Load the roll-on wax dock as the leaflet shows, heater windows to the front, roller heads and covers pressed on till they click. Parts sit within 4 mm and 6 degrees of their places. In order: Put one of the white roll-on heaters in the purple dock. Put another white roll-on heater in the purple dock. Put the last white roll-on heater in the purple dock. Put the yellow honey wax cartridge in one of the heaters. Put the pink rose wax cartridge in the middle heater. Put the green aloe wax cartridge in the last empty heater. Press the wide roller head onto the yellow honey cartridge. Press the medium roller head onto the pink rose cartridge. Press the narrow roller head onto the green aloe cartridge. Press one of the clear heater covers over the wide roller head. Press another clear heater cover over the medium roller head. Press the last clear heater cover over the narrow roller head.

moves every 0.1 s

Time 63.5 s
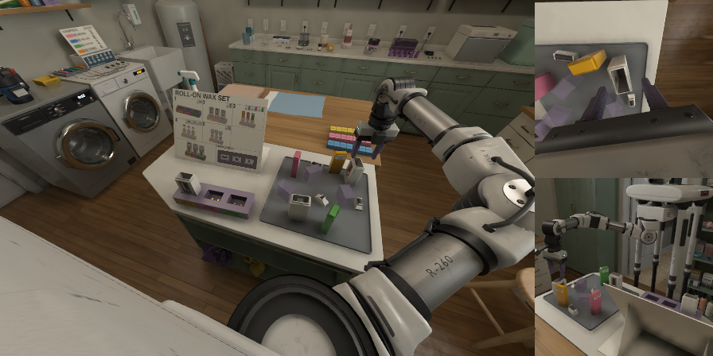C547 R587610370501600500599499489060e587558280

R496502501500499500500
R495506501
R495511501
R497517501
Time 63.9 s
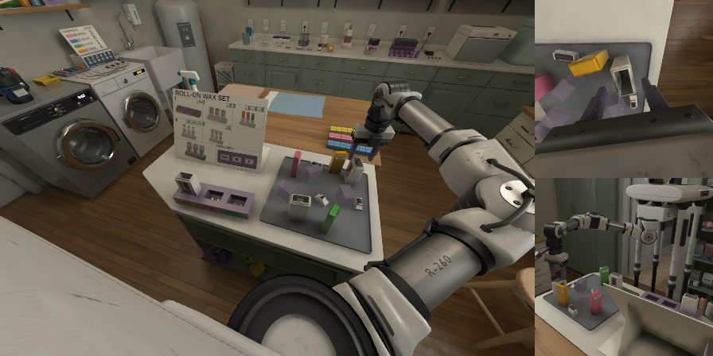C547 R585614371501600500599499490060e587559280

R499521501500499501500
R500522500
R501521499500500500500
R501516500
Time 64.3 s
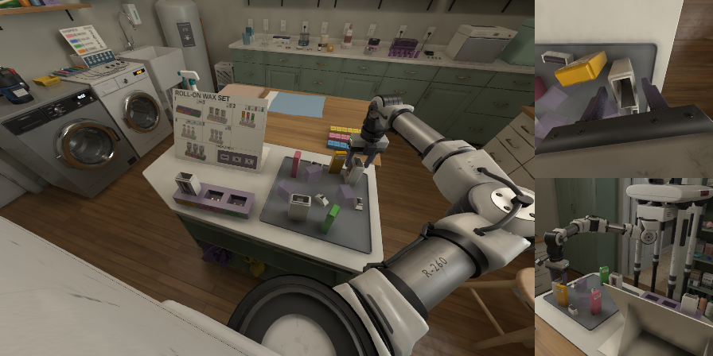C547 R585622371500600500600500490060e588564280

R500510500
R499505500
hold
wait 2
R501500500500500500466
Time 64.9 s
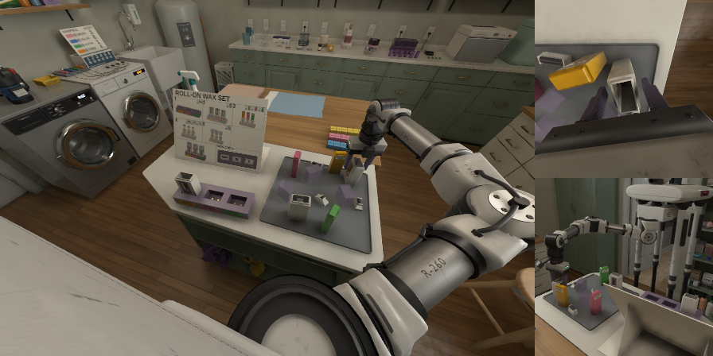C547 R585624371500600500600500490060e589565280

hold
R500500500
hold
hold
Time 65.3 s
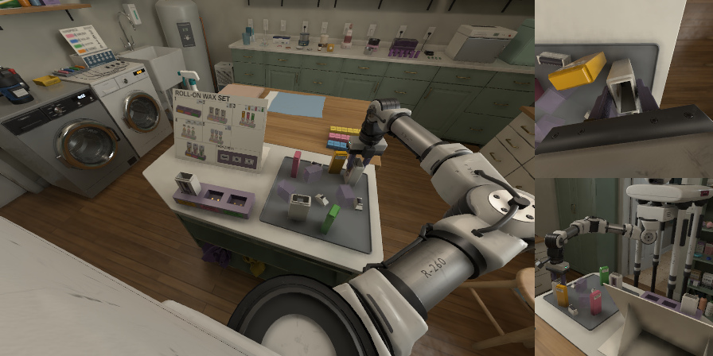C547 R585624371500600500600500490042e589565280

hold
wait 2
R500498500
R500494500
R500483500
